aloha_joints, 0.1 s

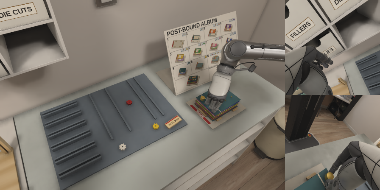R joints 16 69 -30 109 104 -78 -83, 438 -383 849, -1 0 -100, -34 94 0, 5, tips 16 35 134, 17 65 135, 7 48 75, -11 44 66. L joints 64 64 -48 117 59 -85 63, 674 250 1166, 0 0 -100, -100 0 0, 104, tips 9 10 133, 25 -112 135, 7 -113 135, -11 -113 131. Torso joints 787. Base. Camera 253 168 1473, 51 -44 -74, -65 -76 0
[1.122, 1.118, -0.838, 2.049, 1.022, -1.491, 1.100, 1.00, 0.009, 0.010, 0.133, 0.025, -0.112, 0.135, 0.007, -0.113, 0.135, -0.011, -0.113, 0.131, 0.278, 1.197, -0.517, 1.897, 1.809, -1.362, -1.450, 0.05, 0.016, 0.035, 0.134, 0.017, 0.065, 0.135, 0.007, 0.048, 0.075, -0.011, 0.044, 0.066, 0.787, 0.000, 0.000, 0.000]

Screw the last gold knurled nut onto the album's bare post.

[1.122, 1.117, -0.839, 2.047, 1.021, -1.491, 1.099, 1.00, 0.009, 0.010, 0.133, 0.025, -0.112, 0.135, 0.007, -0.113, 0.135, -0.011, -0.113, 0.131, 0.107, 1.258, -0.427, 2.011, 1.711, -1.049, -1.074, 0.00, 0.017, 0.048, 0.131, 0.019, 0.055, 0.131, 0.007, 0.048, 0.072, -0.011, 0.045, 0.063, 0.787, 0.000, 0.000, 0.000]
